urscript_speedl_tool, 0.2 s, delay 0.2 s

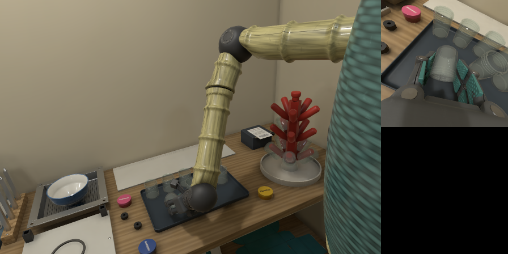R -112 635 714, -44 64 63, 82 0 57, 50. Camera 673, -4 42 91, 100 9 0

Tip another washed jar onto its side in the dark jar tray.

speedl(in_tool([-0.001, 0.002, 0.004, 0.00, 0.01, 0.00]), a=5)
rq_move(106)
